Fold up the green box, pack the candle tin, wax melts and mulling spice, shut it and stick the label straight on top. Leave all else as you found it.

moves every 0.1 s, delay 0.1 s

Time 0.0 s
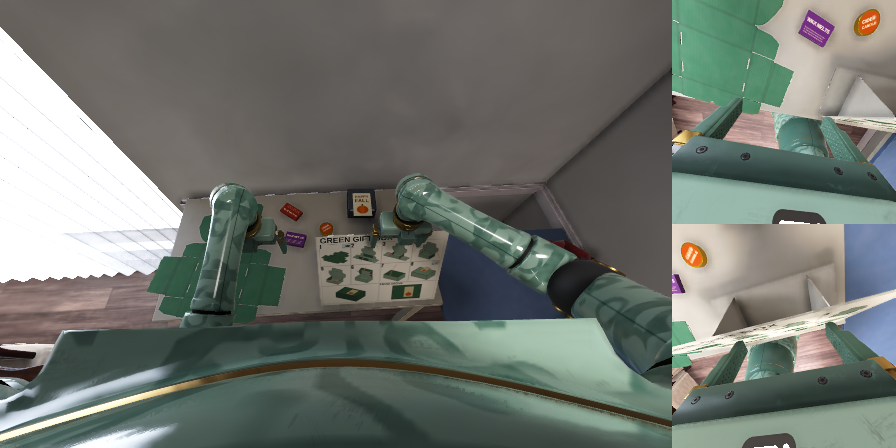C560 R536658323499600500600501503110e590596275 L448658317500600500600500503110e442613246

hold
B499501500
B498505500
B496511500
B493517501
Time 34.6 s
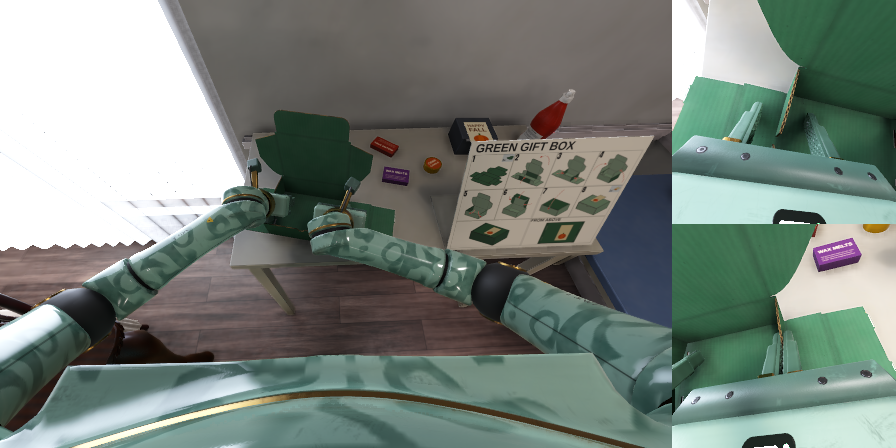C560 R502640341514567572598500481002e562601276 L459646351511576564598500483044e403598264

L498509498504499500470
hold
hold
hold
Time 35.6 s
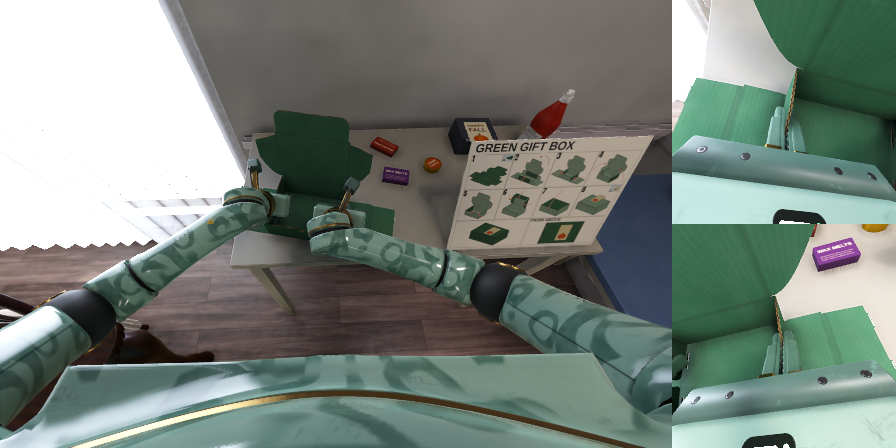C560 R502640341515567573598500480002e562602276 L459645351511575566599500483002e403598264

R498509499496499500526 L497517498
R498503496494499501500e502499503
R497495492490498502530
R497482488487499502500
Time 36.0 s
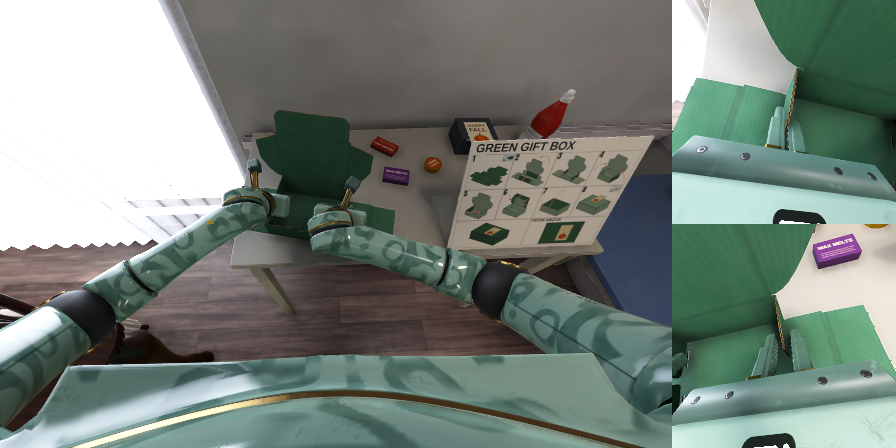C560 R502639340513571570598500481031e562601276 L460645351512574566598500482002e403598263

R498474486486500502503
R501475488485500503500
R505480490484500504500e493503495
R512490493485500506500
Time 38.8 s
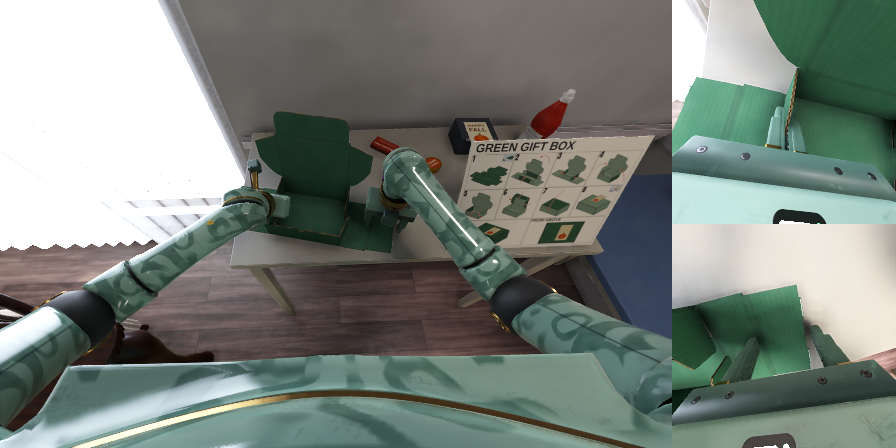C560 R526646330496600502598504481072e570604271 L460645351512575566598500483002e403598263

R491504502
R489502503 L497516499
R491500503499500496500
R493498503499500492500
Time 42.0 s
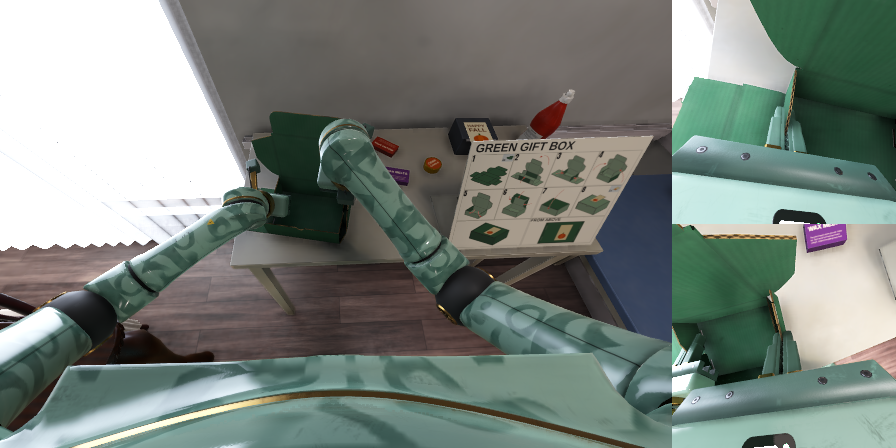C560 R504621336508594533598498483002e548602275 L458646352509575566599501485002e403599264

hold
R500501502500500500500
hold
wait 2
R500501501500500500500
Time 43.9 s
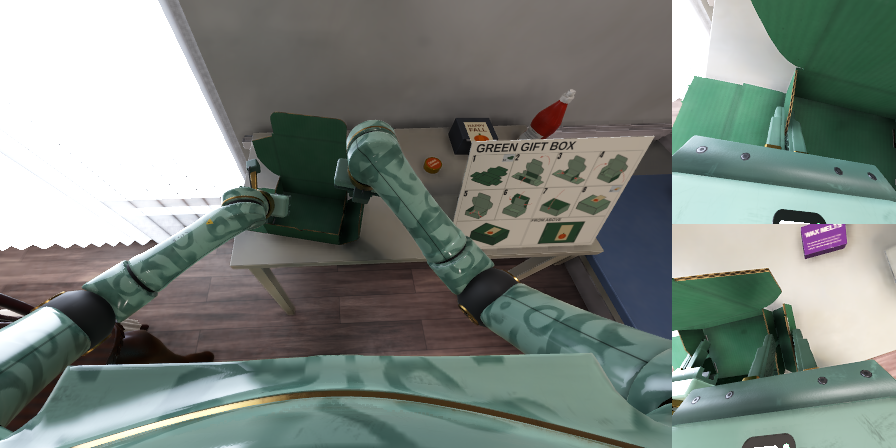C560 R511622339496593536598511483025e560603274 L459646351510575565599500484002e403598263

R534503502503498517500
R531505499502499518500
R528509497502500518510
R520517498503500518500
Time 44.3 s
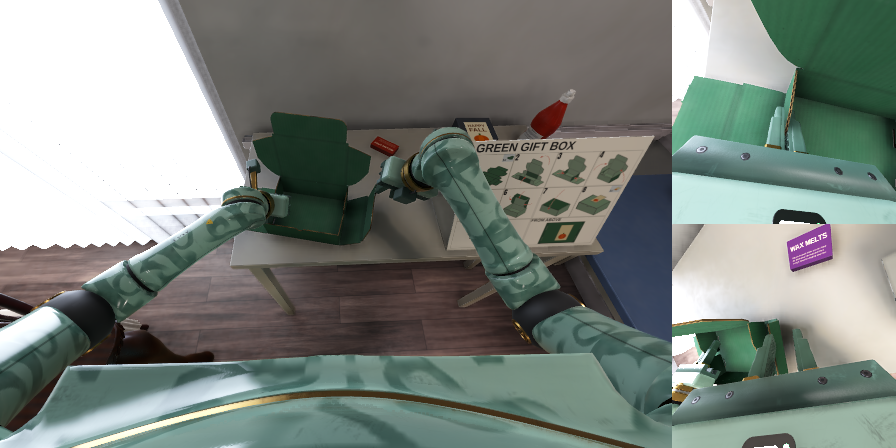C560 R526623341470587539592537487025e580604265 L459646351511575565599500483002e403598263

R509523500503500517518
R496525502502501515500
R483522504502501513512
R469513506502500509500
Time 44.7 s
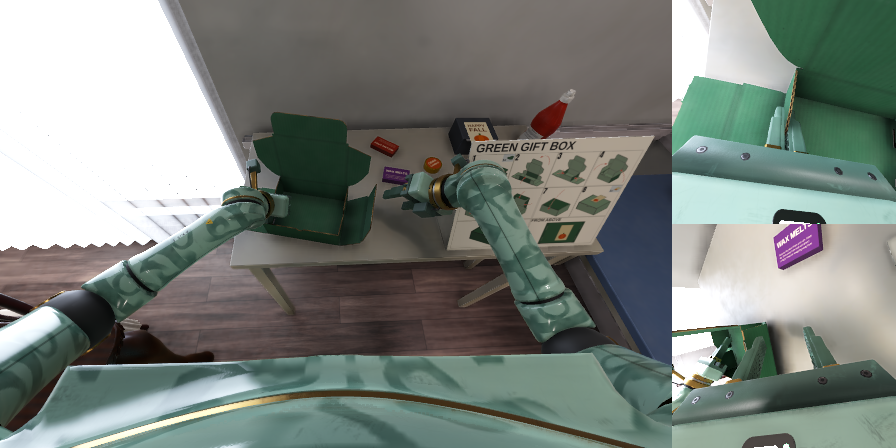C560 R531631340449575542579560489053e586607252 L459646351511575565599500483002e403598263

R460505506501500504497
R460500506500500500500e470506510
R463500506499500498487
R467498505499500494500
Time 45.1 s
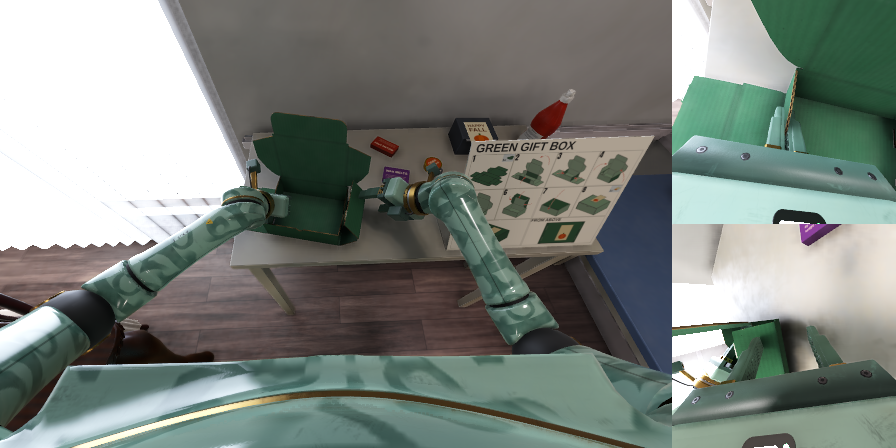C560 R516634342443570543574567490062e575610253 L459646351511575565599500483002e403598263

R471497504499500491495
R474496504501502489500
R479497504504504487500
R487503503505504484500
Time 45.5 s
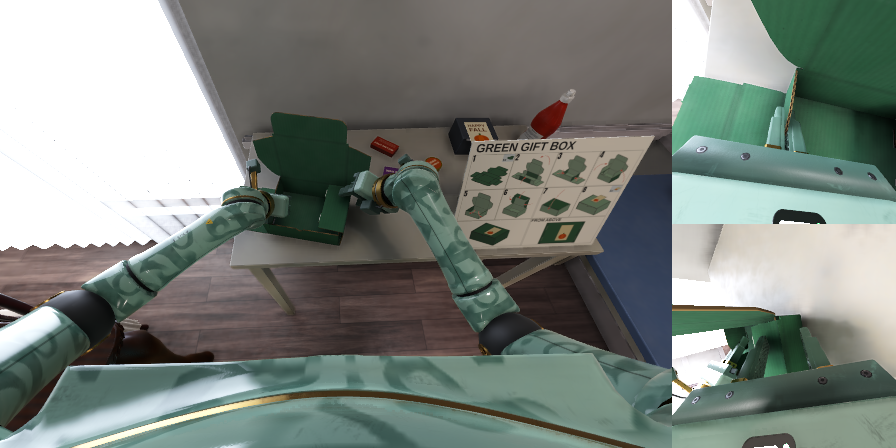C560 R503632344452575545581558489044e564610259 L459646351511575565599500483002e403598263

R494509502505504482497
R498511501504503482500
R500511500504503482497
R501510501504503482500
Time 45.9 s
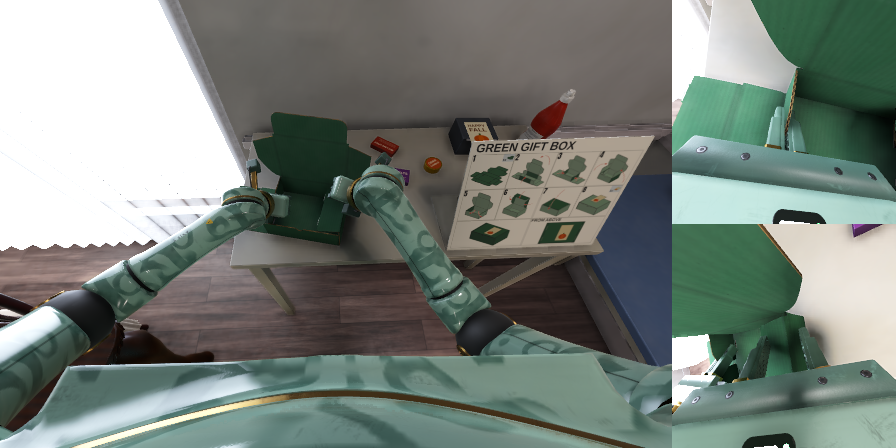C560 R499634345474581553592538487041e556610260 L459646351511575565599500483002e403598263

R501509501504502482495
R501509500505501482500
R501510500507501484496
R501509500507501487500
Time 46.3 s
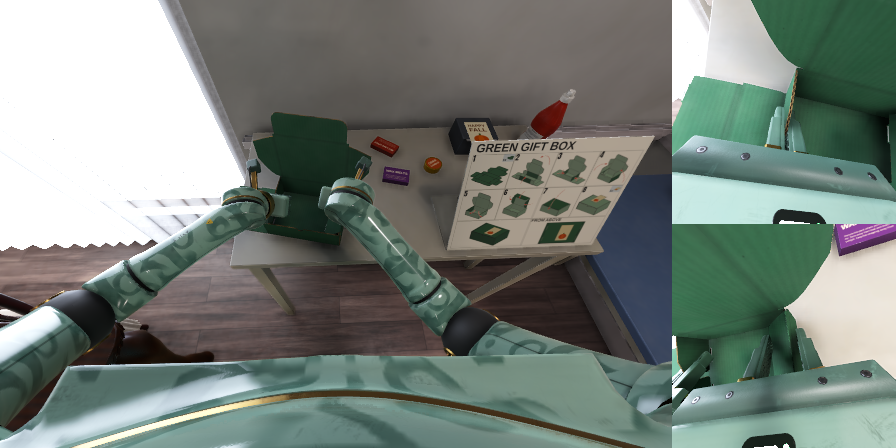C560 R500638344498580560598513486034e550609260 L459646351511575565599500483002e403598263

R502508501506501490489
R504506500504500495500
R505504500501499499490
R507504500498500500490
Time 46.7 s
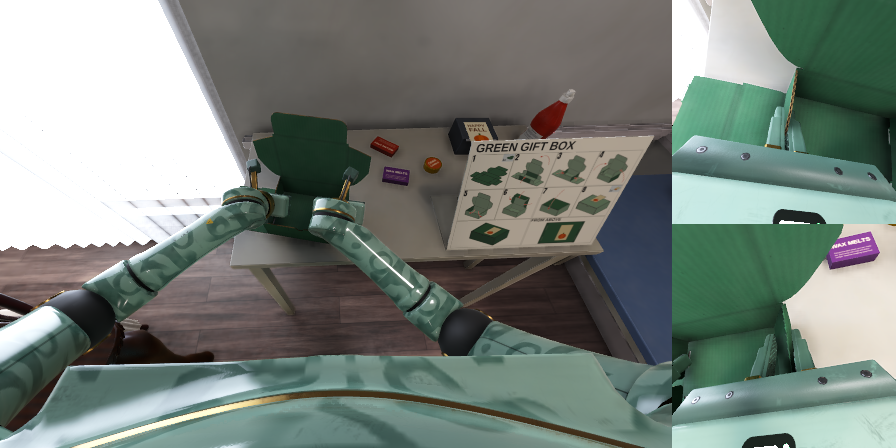C560 R500640344510572568599500486022e549610260 L459646351511575565599500483002e403598264

R507504500498500500491
R506503500498500499491
R506503500498500499492
R505503500498500499492
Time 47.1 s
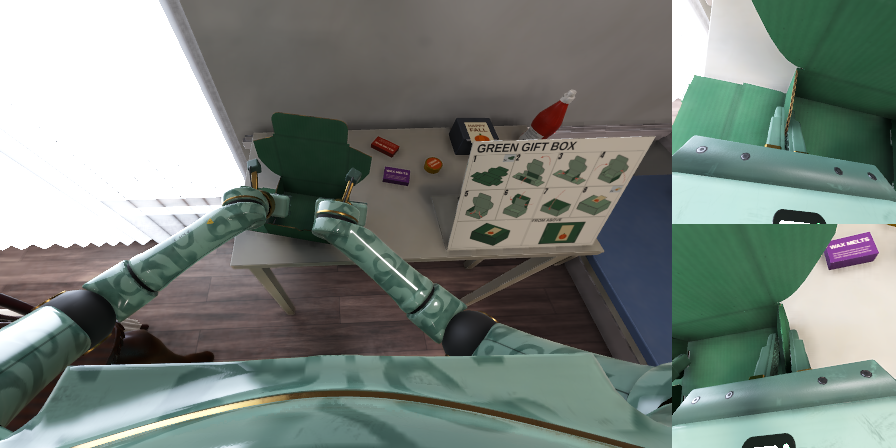C560 R501640344509572568599501486015e550610259 L459646351511575565599500483002e403598263

R505503500498500499493
R505503500498500499493
R504503501498500499494
R504503501498500499494
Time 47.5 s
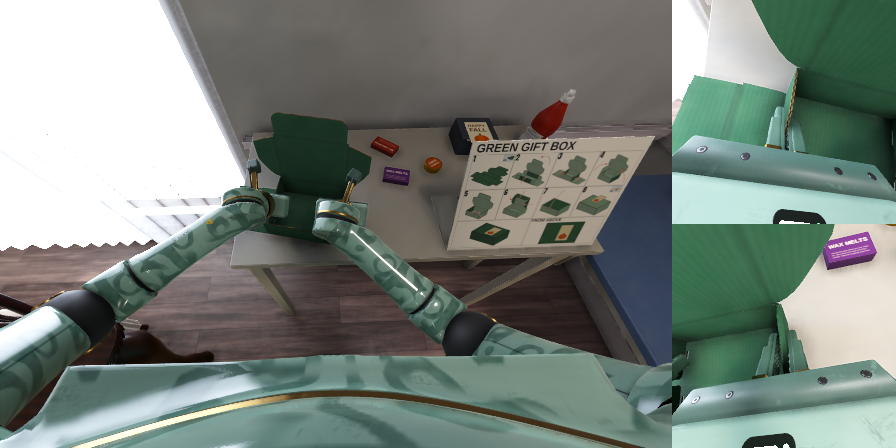C560 R502640344510572568599501485012e551610259 L459646351511575565599500483002e403598263

hold
hold
hold
hold
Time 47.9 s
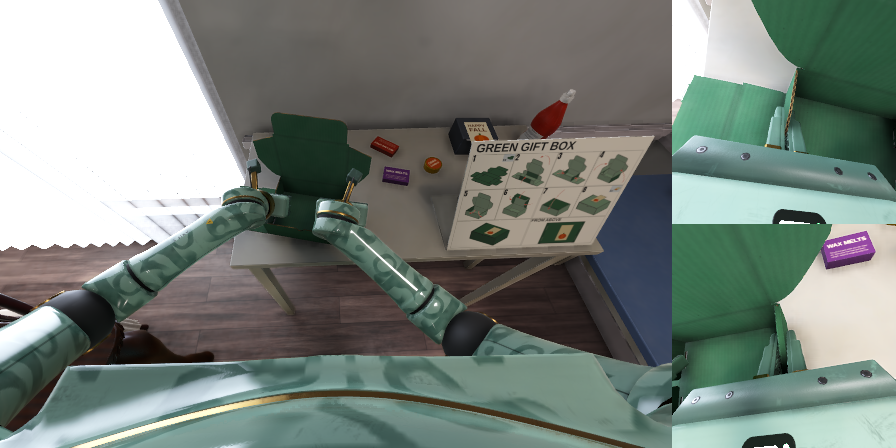C560 R502640344510573568599501485009e550610259 L459646351511575565599500483002e403598263

hold
hold
hold
hold
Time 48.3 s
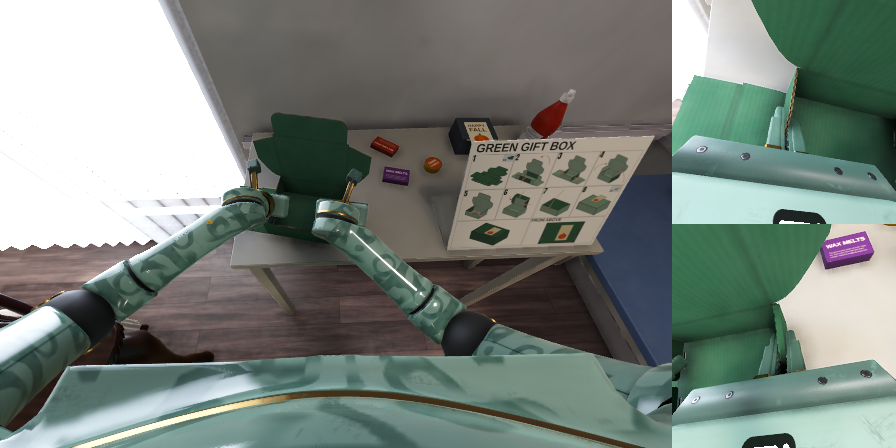C560 R502640344511573568599500485008e550610259 L459646351511575565599500483002e403598263

hold
R503505501
R503509501e509500503
R504512501e509500503
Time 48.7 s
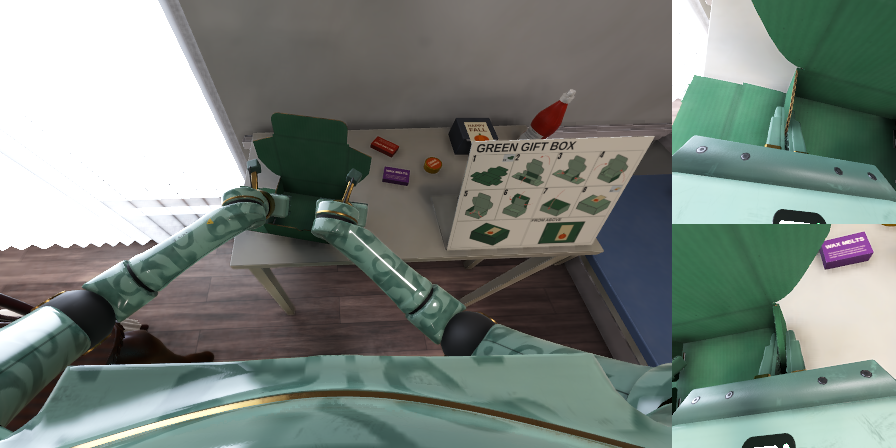C560 R502640344511572568599500484008e550610259 L459646351511575565599500483002e403598263

R504516501
R505519501
R505522501
R505524501
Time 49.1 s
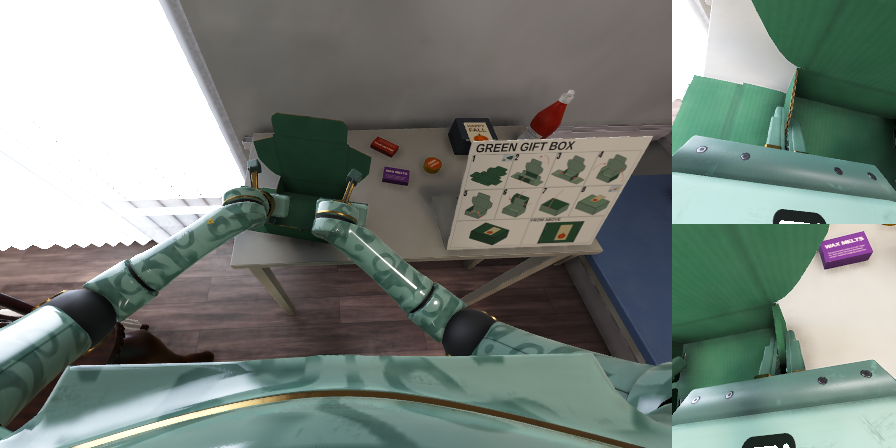C560 R502641345511572568599500484008e551610260 L459646352511575565599500483002e403598264

R506527501
hold
hold
hold
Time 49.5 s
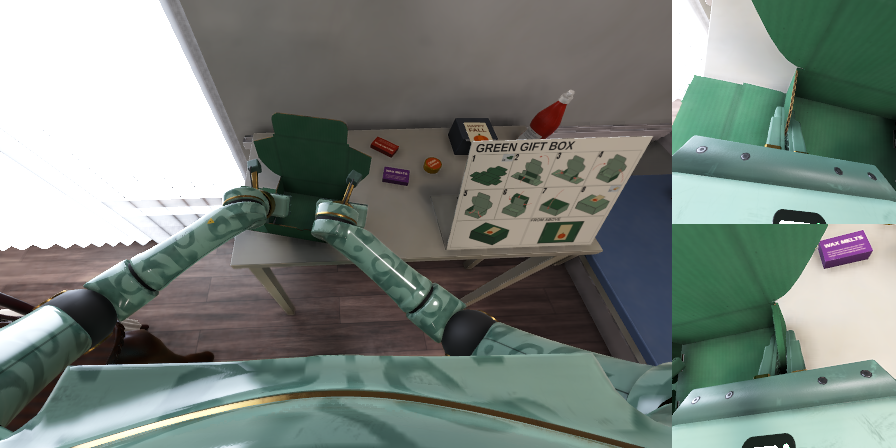C560 R502641345512572569599500483008e551610260 L459646352511575565599500483002e404599265

hold
hold
hold
hold
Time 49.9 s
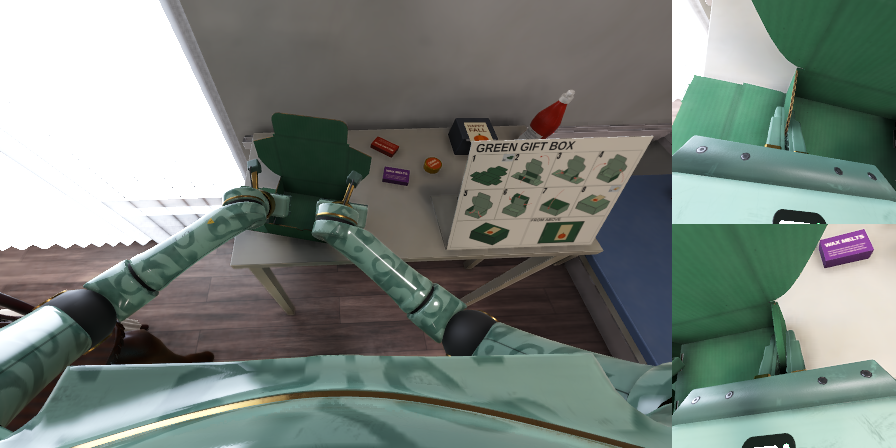C560 R502642345511572569599500483008e551610260 L459646352511575565599500483002e403598264

hold
hold
hold
hold
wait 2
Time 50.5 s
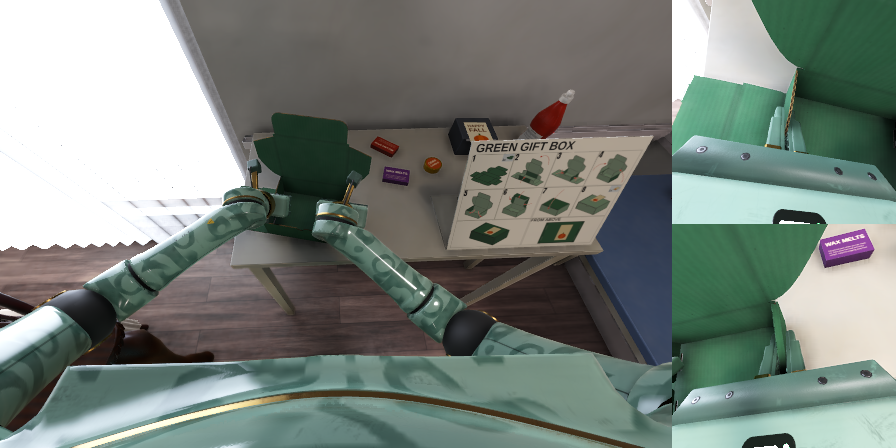C560 R502642345511572569599500483008e551610260 L459646352511575565599500483002e403599264

hold
hold
hold
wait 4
R506523500
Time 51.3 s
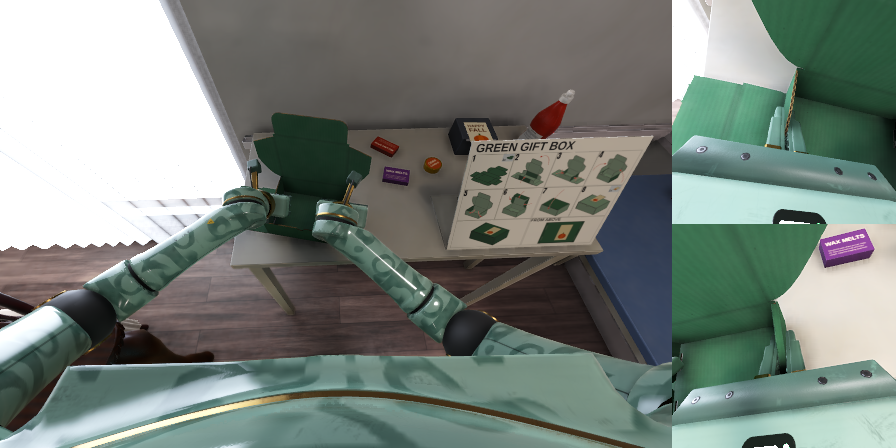C560 R502642345511572569599500483008e551610260 L459646352511575565599500483002e403599264

hold
hold
hold
hold
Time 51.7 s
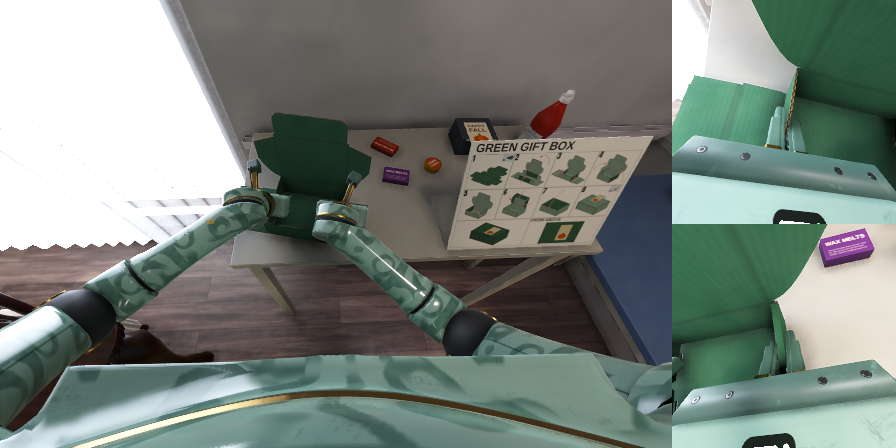C560 R502642345511572569599500483008e551610260 L459646352511575565599500483002e403599264

hold
hold
R505519501
R504515501
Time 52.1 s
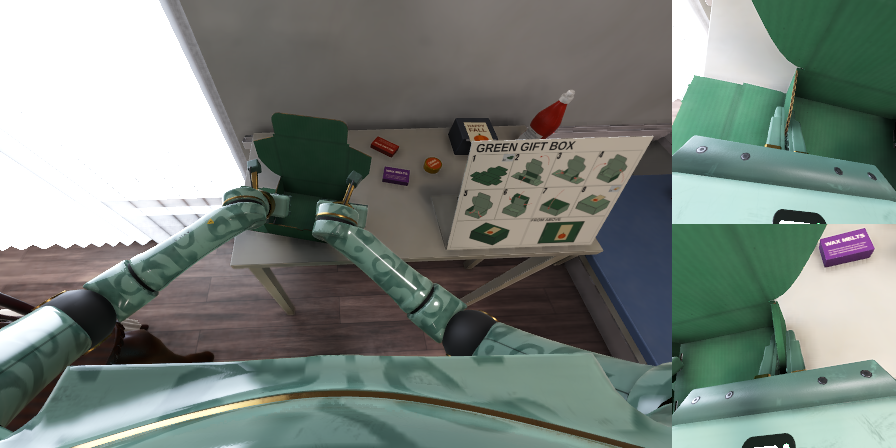C560 R502642345511572569599500483008e551610260 L459646351511575565599500483002e403598264

R503511501
R502507501
hold
hold
hold
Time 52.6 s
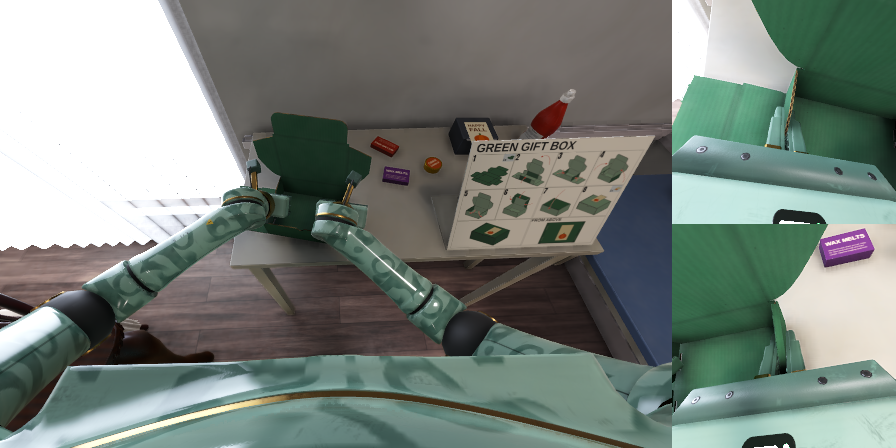C560 R502642344512572568599500484008e550610259 L459646351511575565599500483002e403598263

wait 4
R503508501
R504511501
R504513501
R505516500
R505519500
R505521500
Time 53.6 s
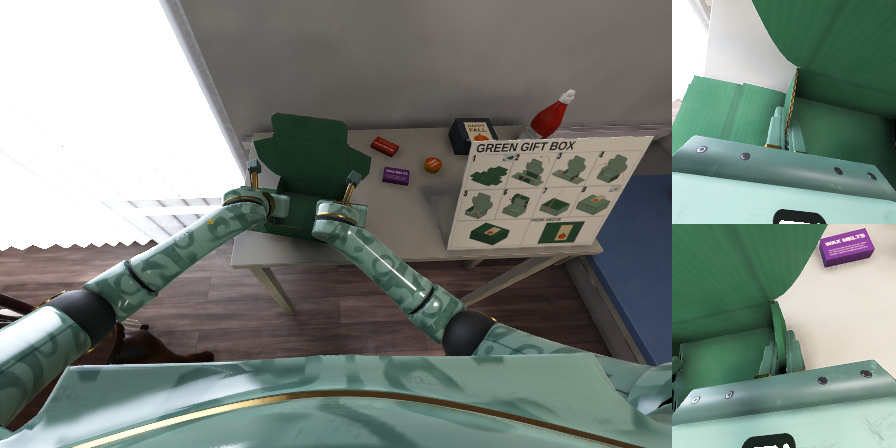C560 R502642344511572568599500484008e551610260 L459646351511575565599500483002e403598264

R505522500
hold
hold
hold
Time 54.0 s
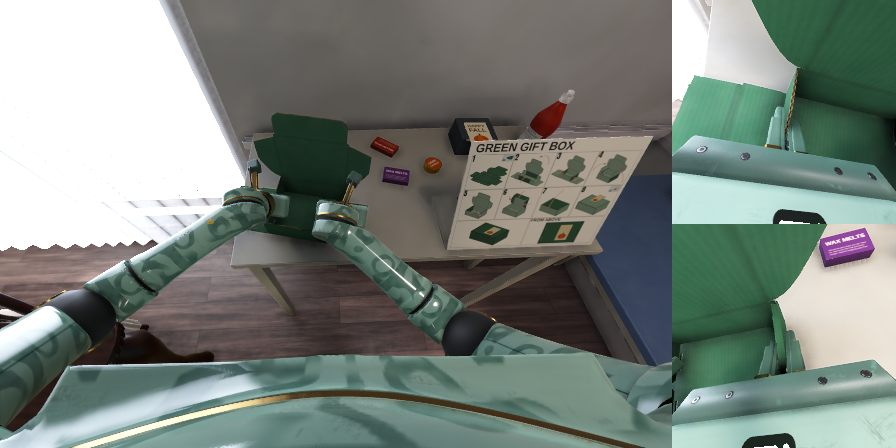C560 R502642345511572568599500483008e550610260 L459646352511575565599500483002e403599264

hold
hold
hold
hold
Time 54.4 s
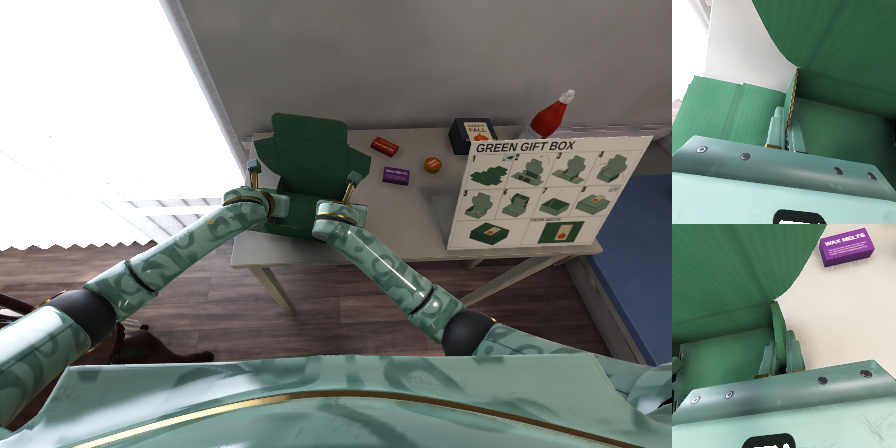C560 R502642345511572568599500483008e550610260 L459646351511575565599500483002e403598264

hold
hold
hold
hold
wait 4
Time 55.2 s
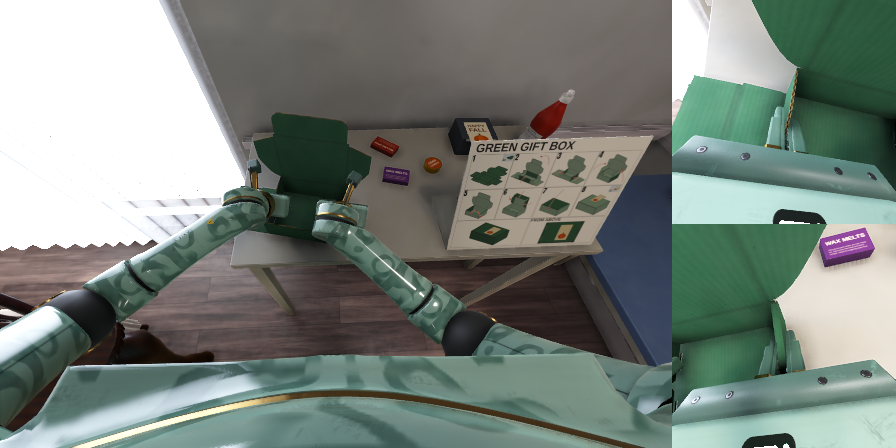C560 R502642345511572568599500483008e550610260 L459646351511575565599500483002e403599264

hold
hold
hold
hold
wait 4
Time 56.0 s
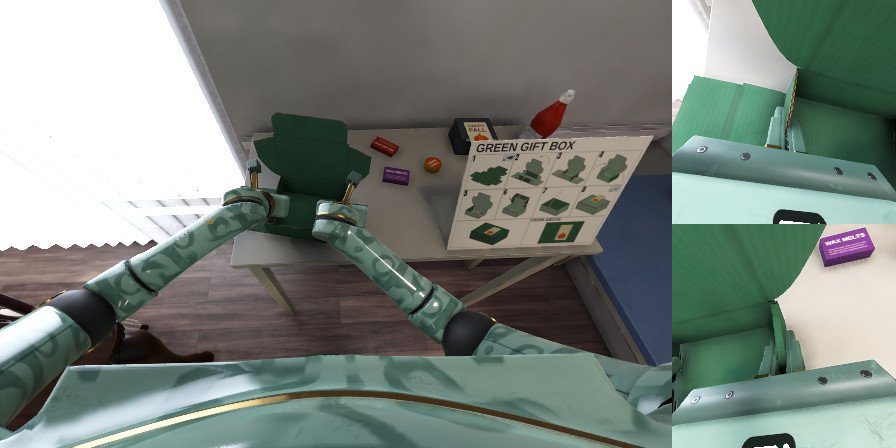C560 R502642345511572568599500483008e550610260 L459646351511575565599500483002e403599264

R504517499
R503512498498499500500
R502507497498500500500
R500503496498501500505
R500502496e501499500
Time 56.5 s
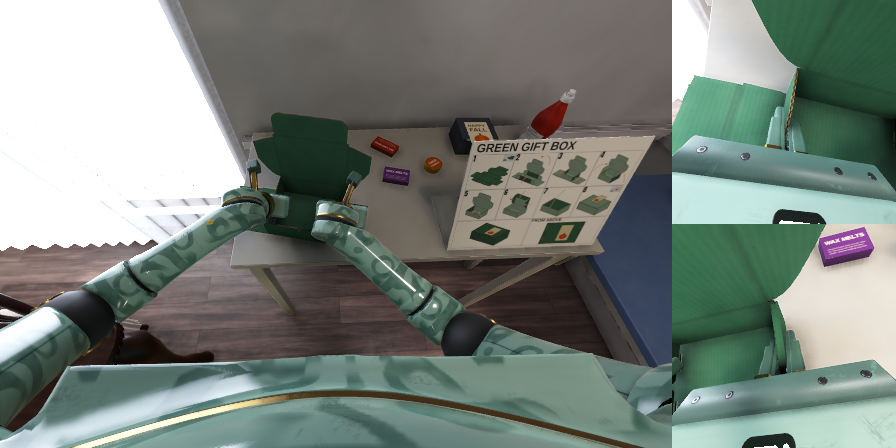C560 R502642344512572568598500483008e550610258 L459646351511575565599500483002e403598263

hold
hold
hold
hold
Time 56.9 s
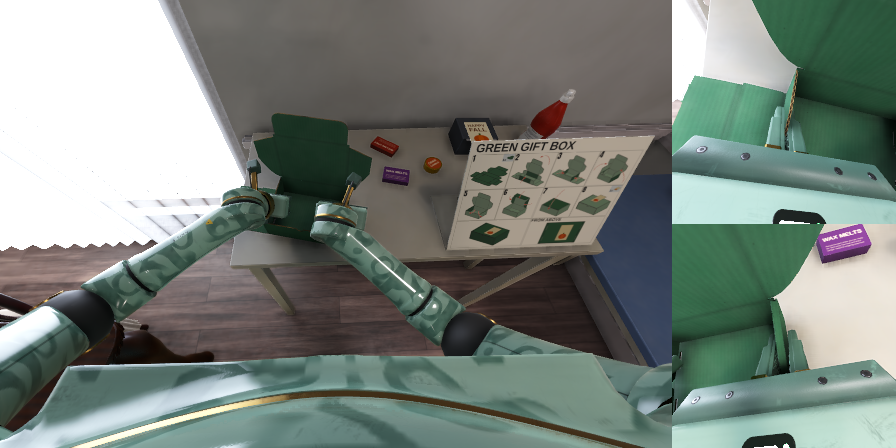C560 R502642343512573567598500482013e550610258 L459646351512575565598500482002e403598263

R501504501500500500497
R502507501
R502509501500500499497
R503512500
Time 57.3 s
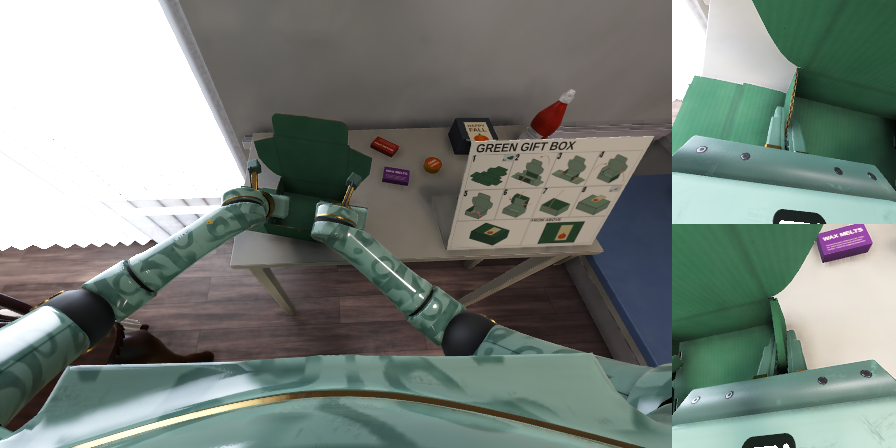C560 R502642343512573567598501482010e550610259 L459646351512575565598500482002e403598264

R503515500
R503517500
R503518500
hold
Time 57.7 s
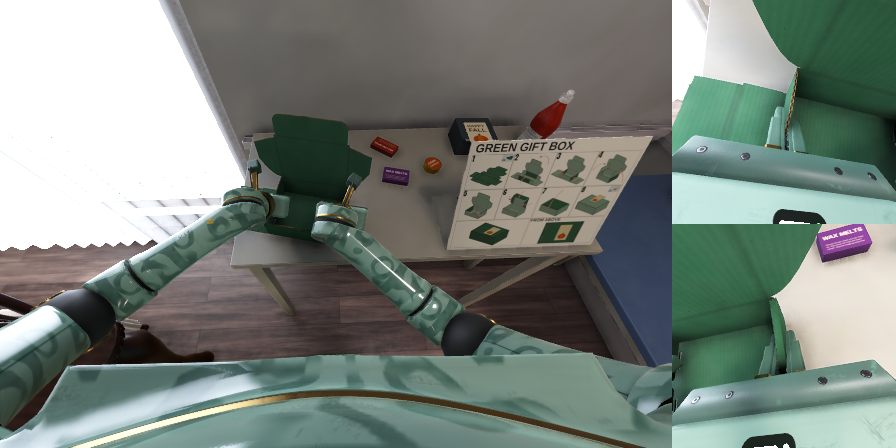C560 R502643343512573567598500482008e550610259 L459646351512575565598500482002e403598264

hold
R503517501499499499500
hold
hold
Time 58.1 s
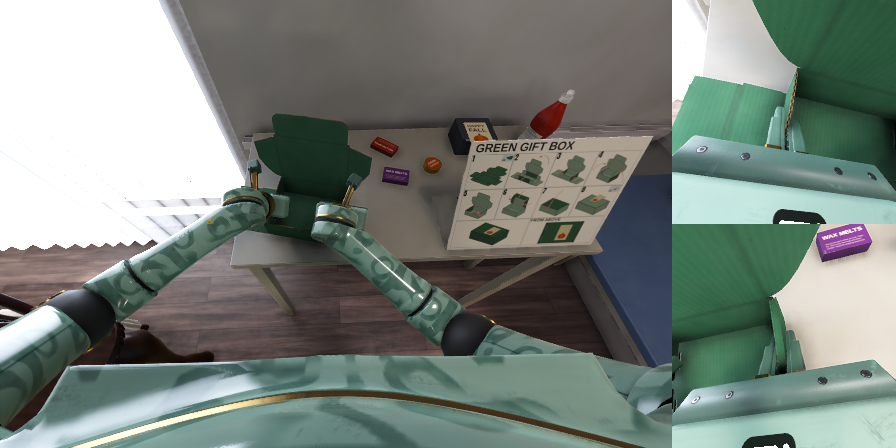C560 R502643343512573567598501482008e550610259 L459646351512575565598500482002e403598264

R500502502500500500500
hold
hold
hold
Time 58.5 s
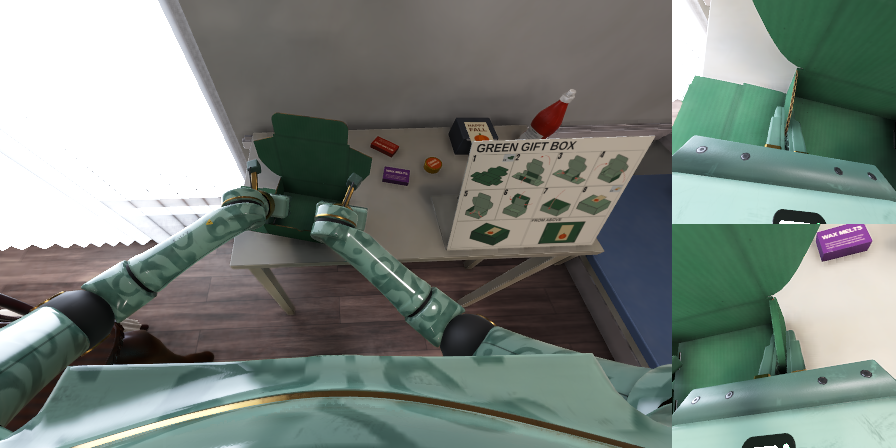C560 R502642342512573567598501481008e550610258 L459646351512575565598500482002e403598263

R500501501500500500500
hold
hold
hold
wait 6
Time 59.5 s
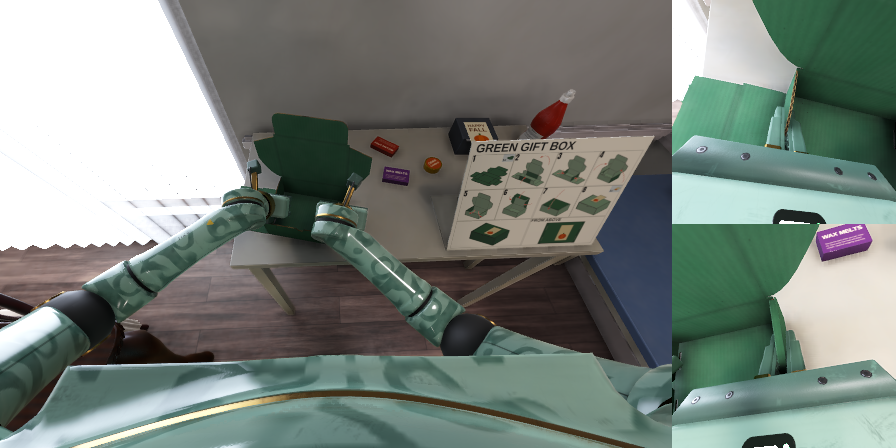C560 R502643343512573567598501481008e550610258 L459646351512575565598500483002e403598263

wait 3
R500505501
R501515501500499499500
R502521500
hold
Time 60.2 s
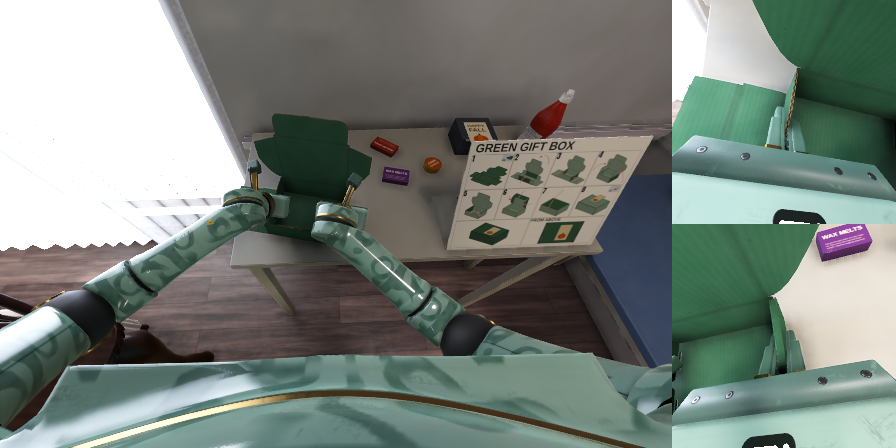C560 R502643343512573567598501482008e549610259 L459646351512575565598500483002e403598264

R502521500
hold
hold
hold
L499511499502499500511
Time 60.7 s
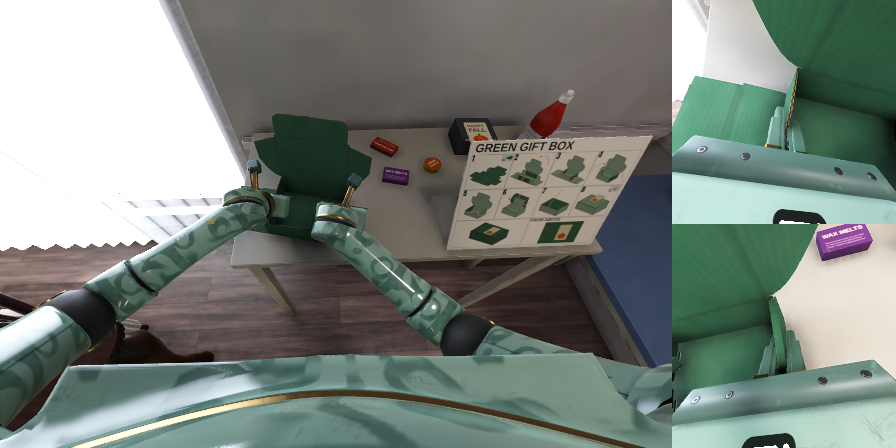C560 R502643343512573567598501481008e549610259 L459646352512575565598500483002e403598264

L499507499502499500523
L499504498
L499500498503500500503
L499493496500500501500
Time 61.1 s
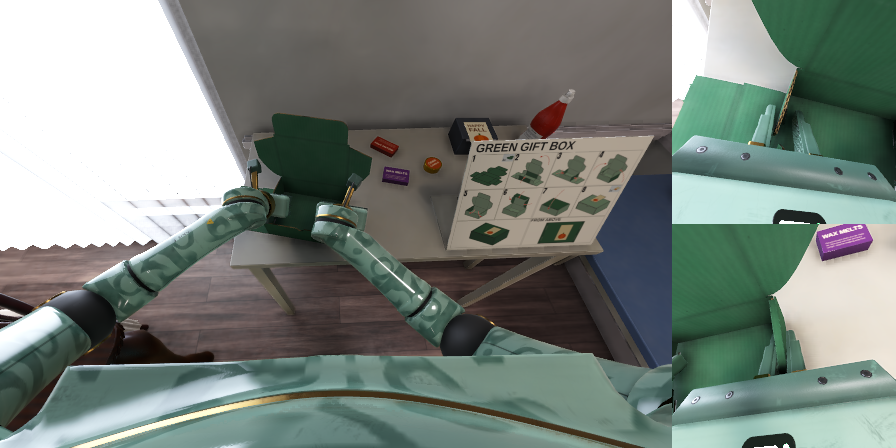C560 R502643343512573567598501481008e549610258 L459646351511575565599500483028e403598264

L498485495495500501507
R502520500 L498472493490500501500
L498464491485500502505
L495465491483500502500e498485522
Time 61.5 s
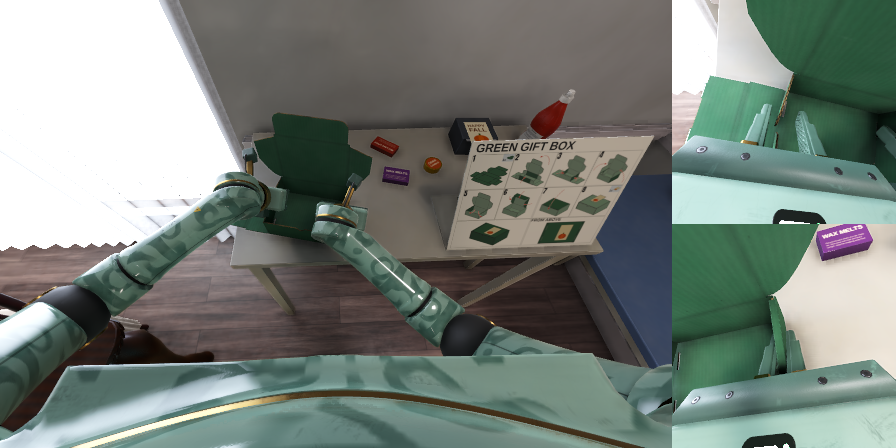C560 R502643343512573567598501481008e550610258 L458636347509582557599500483040e402597265

L490472492483501501500
L480487497482501500500
L471502501481501498508
L466515504482501498500
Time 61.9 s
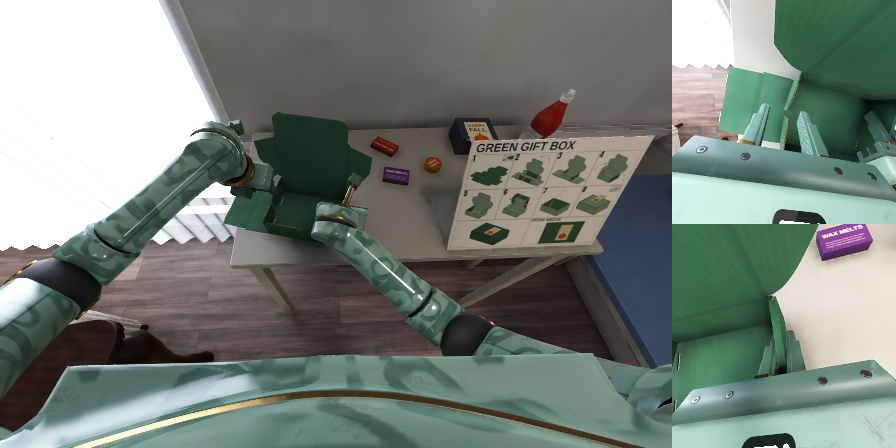C560 R502643343512573567598501481008e550610258 L452627344509594534598497482048e400590273

L466522505483501499515
L469528506486500502500
L473531506488500505509
L480527505491501505500
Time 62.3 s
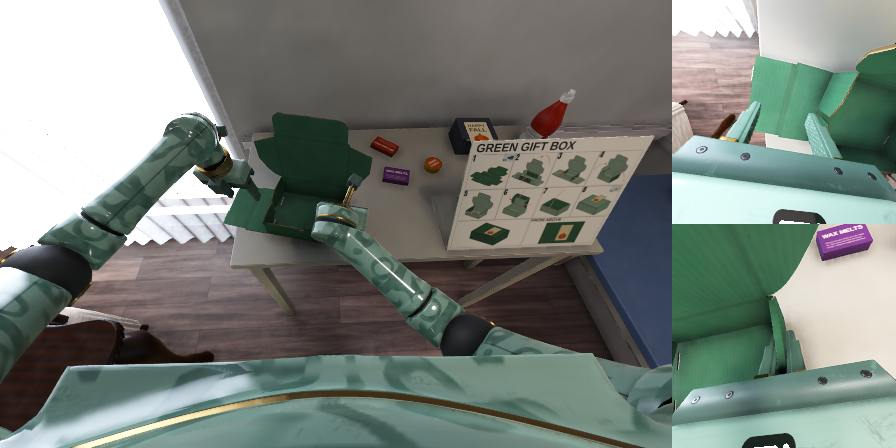C560 R502643343512573567598501481008e550610258 L437637346509599511598493483072e398586276

L485519504494501504500
L492511503497500502500
hold
hold
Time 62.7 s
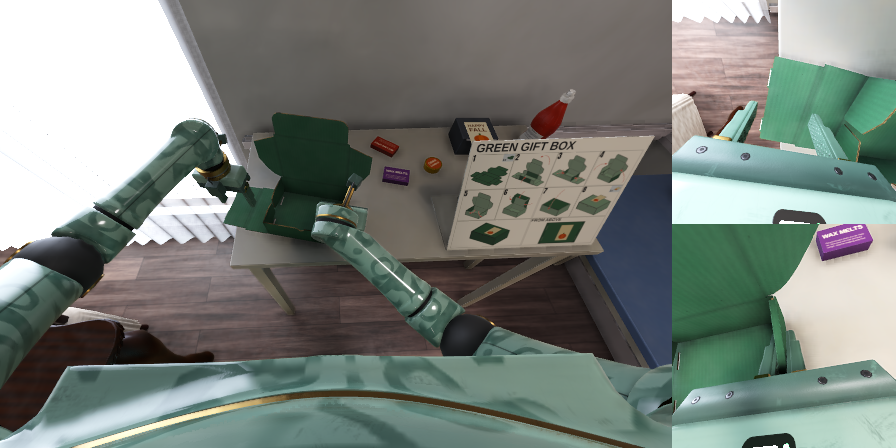C560 R502643343512573567598501481008e550610258 L432644346505600503598496482072e401586279

hold
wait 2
L500502503
L500503504
hold
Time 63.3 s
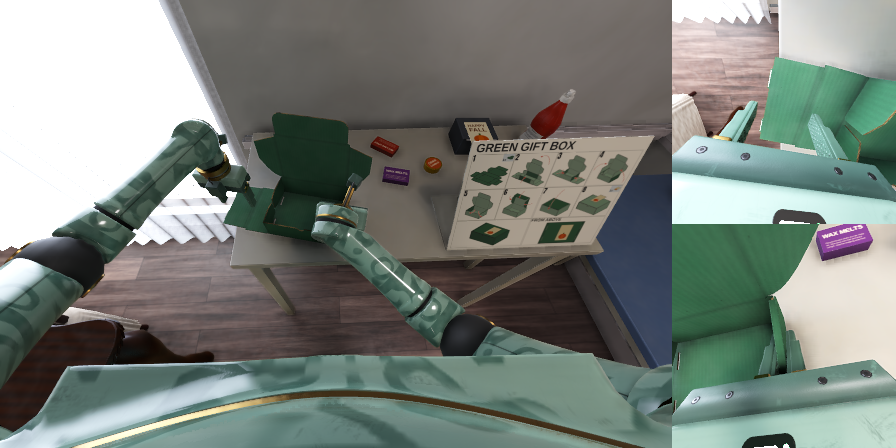C560 R502643343512573567598501481008e550610258 L432644347505600503598496482072e401586279

hold
L501507502498501501500
L502512502497501501500
L504511502498501500500
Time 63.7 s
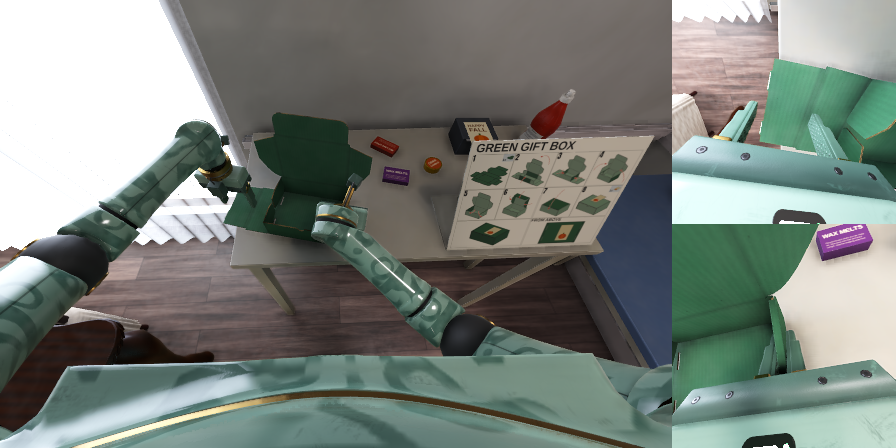C560 R502643343512573567598501481008e550610258 L432646347504600501598496482072e403586280

L506508501498501500500
L508505500
L509502501500500501500
L506500501501500505500
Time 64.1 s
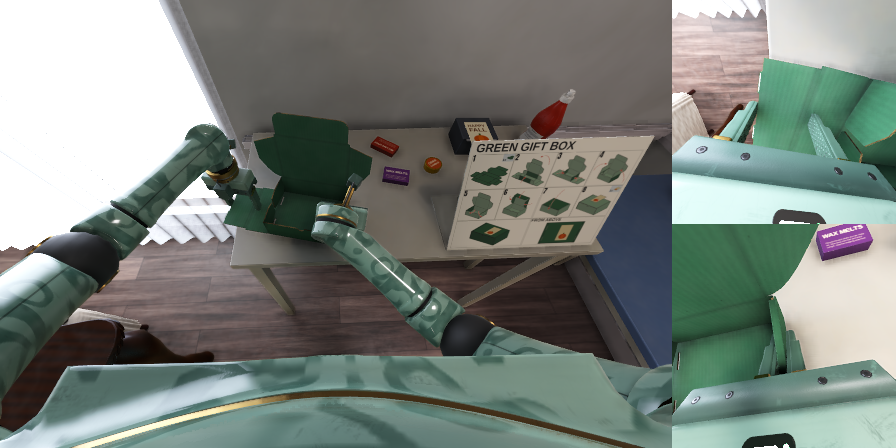C560 R502643343512573567598501481008e550610258 L435648347503600499598497481072e406586281

R502520500500499499500 L506498502502500508500
L508493502506500507500
L510487502510500502500
L512484502510501493500
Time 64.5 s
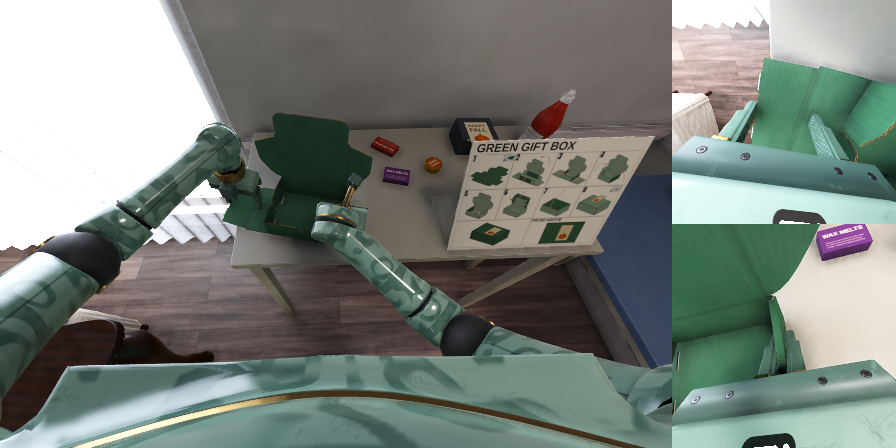C560 R503643343512573567598500481008e550610258 L436645347492599506598509482073e406587281

L513483502509501486494
L512485503506501482500
L513488503504501481481
L513492504505500483500
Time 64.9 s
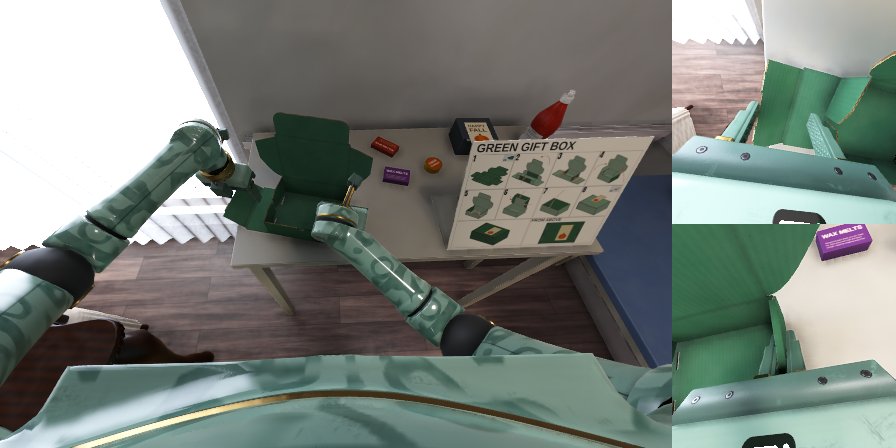C560 R503643343513573567598500481008e550610259 L437637348509598518598494482055e399587276

L513500502505500488477
L508504503507500499500
L504509503508500508487
L502509503507499511500
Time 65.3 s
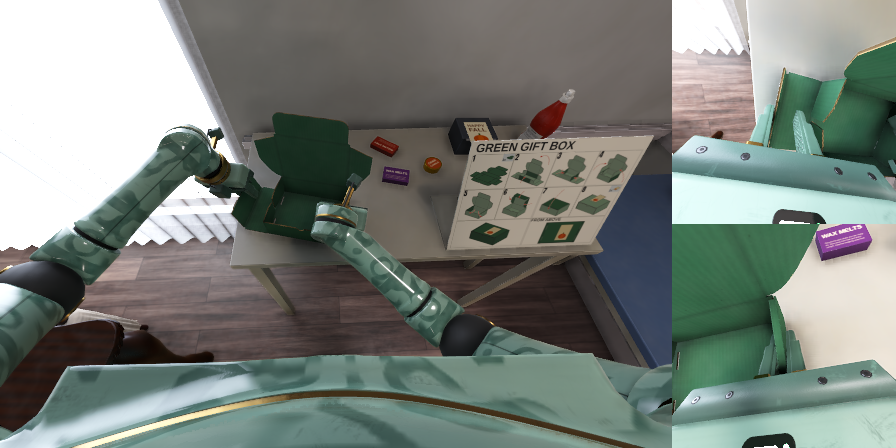C560 R503643343512573567598501481008e550610258 L441636348517595527597488481016e396589271

L500507503505499510500
L500505503503500506500
hold
hold
